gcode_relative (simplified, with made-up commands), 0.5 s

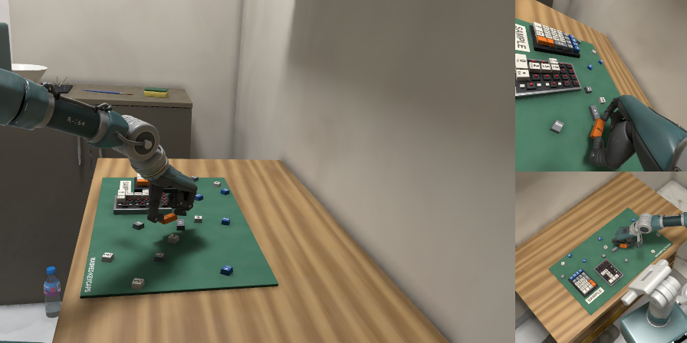R 533 -167 42, 1 -2 -100, 65 76 -1, 18, tips 17 23 107, 17 69 108, 6 44 64, -10 42 57, -22 42 52. Base. Camera 634 -1065 463, 8 95 -32, 99 -5 9

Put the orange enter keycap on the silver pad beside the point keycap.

G91 G1 X-36.7 Y32.8 Z3.5 A-0.4 B1.1 C44.0 S3.5
